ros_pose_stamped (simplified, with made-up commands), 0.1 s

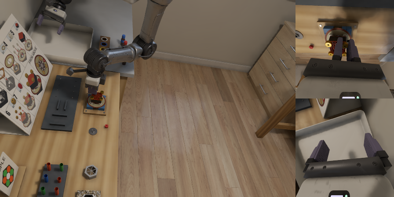R 145 -258 927, 72 12 -68, 33 -92 19, 94. L 310 152 881, 0 0 -100, -92 -40 0, 15. Base. Camera 930 567 1657, -68 -18 -71, -47 85 23
right_pose: {position: {x: 0.1448, y: -0.2581, z: 0.9274}, orientation: {x: 0.896, y: 0.196, z: 0.398, w: 0.022}}
right_gripper: {position: 0.0940}
left_pose: {position: {x: 0.3095, y: 0.1519, z: 0.8811}, orientation: {x: -0.836, y: 0.549, z: 0.002, w: 0.000}}
left_gripper: {position: 0.0148}
base: {forward: 0.0000, left: 0.0000, turn_left: 0.000}

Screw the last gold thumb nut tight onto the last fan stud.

right_pose: {position: {x: 0.1448, y: -0.2573, z: 0.9271}, orientation: {x: 0.896, y: 0.196, z: 0.398, w: 0.022}}
left_pose: {position: {x: 0.3104, y: 0.1527, z: 0.8811}, orientation: {x: -0.658, y: 0.753, z: 0.001, w: -0.001}}
left_gripper: {position: 0.0101}
base: {forward: -0.0001, left: -0.0001, turn_left: 0.000}
